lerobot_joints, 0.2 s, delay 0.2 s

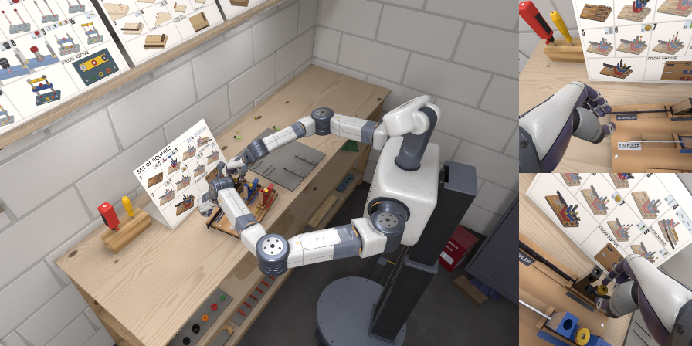R joints 80 20 -88 74 49 -67 63, 696 -62 91, 0 -1 -100, 100 -1 0, 13, tips 15 27 124, 16 66 125, 7 44 71, -9 40 63, -22 39 57. L joints 86 36 -87 77 76 -62 67, 690 152 147, -13 -40 -91, -94 -25 24, 18, tips 15 -31 124, 21 -64 125, 4 -63 125, -12 -64 122, -27 -66 110. Torso joints 729. Base. Camera 172 970 1253, 26 -67 -70, -93 -36 -1
{"right_j1.pos": 79.6, "right_j2.pos": 20.0, "right_j3.pos": -87.7, "right_j4.pos": 74.4, "right_j5.pos": 48.5, "right_j6.pos": -67.0, "right_j7.pos": 62.8, "right_grip.pos": 13, "right_thumb_x.pos": 14.7, "right_thumb_y.pos": 27.2, "right_thumb_z.pos": 124.1, "right_index_x.pos": 15.7, "right_index_y.pos": 65.9, "right_index_z.pos": 125.1, "right_middle_x.pos": 6.6, "right_middle_y.pos": 43.9, "right_middle_z.pos": 71.1, "right_ring_x.pos": -9.5, "right_ring_y.pos": 40.1, "right_ring_z.pos": 62.8, "right_little_x.pos": -21.6, "right_little_y.pos": 39.3, "right_little_z.pos": 57.1, "left_j1.pos": 85.9, "left_j2.pos": 36.2, "left_j3.pos": -87.4, "left_j4.pos": 76.5, "left_j5.pos": 75.7, "left_j6.pos": -62.0, "left_j7.pos": 67.2, "left_grip.pos": 19, "left_thumb_x.pos": 14.8, "left_thumb_y.pos": -30.6, "left_thumb_z.pos": 124.2, "left_index_x.pos": 20.8, "left_index_y.pos": -63.6, "left_index_z.pos": 125.4, "left_middle_x.pos": 3.6, "left_middle_y.pos": -63.4, "left_middle_z.pos": 125.1, "left_ring_x.pos": -12.2, "left_ring_y.pos": -63.6, "left_ring_z.pos": 121.9, "left_little_x.pos": -27.2, "left_little_y.pos": -65.8, "left_little_z.pos": 109.7, "t1.pos": 728.5, "forward.pos": 0.0, "left.pos": 0.0, "turn_left.pos": 0.0}

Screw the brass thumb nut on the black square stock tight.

{"right_j1.pos": 79.3, "right_j2.pos": 24.2, "right_j3.pos": -85.6, "right_j4.pos": 67.7, "right_j5.pos": 79.3, "right_j6.pos": -49.4, "right_j7.pos": 2.9, "right_grip.pos": 12, "right_thumb_x.pos": 14.6, "right_thumb_y.pos": 28.7, "right_thumb_z.pos": 124.1, "right_index_x.pos": 15.1, "right_index_y.pos": 65.9, "right_index_z.pos": 125.1, "right_middle_x.pos": 6.6, "right_middle_y.pos": 43.3, "right_middle_z.pos": 74.2, "right_ring_x.pos": -10.4, "right_ring_y.pos": 40.6, "right_ring_z.pos": 65.8, "right_little_x.pos": -21.7, "right_little_y.pos": 39.3, "right_little_z.pos": 59.6, "left_j1.pos": 86.0, "left_j2.pos": 36.1, "left_j3.pos": -87.4, "left_j4.pos": 76.4, "left_j5.pos": 75.8, "left_j6.pos": -62.1, "left_j7.pos": 67.1, "left_grip.pos": 19, "left_thumb_x.pos": 14.8, "left_thumb_y.pos": -30.6, "left_thumb_z.pos": 124.2, "left_index_x.pos": 20.8, "left_index_y.pos": -64.4, "left_index_z.pos": 125.1, "left_middle_x.pos": 3.6, "left_middle_y.pos": -63.5, "left_middle_z.pos": 125.1, "left_ring_x.pos": -12.1, "left_ring_y.pos": -63.6, "left_ring_z.pos": 121.9, "left_little_x.pos": -27.2, "left_little_y.pos": -66.0, "left_little_z.pos": 109.8, "t1.pos": 727.4, "forward.pos": 0.0, "left.pos": -0.1, "turn_left.pos": 0.0}
